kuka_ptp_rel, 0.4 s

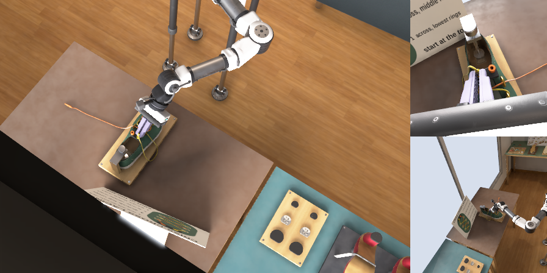R joints -72 88 88 107 113 53 -31, 854 124 131, 68 -13 -72, -19 -98 -1, 5. Torso joints 630. Base. Camera 1322 504 1699, -34 -10 -93, -48 87 8

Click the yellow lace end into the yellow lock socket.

GRIP(16.3)
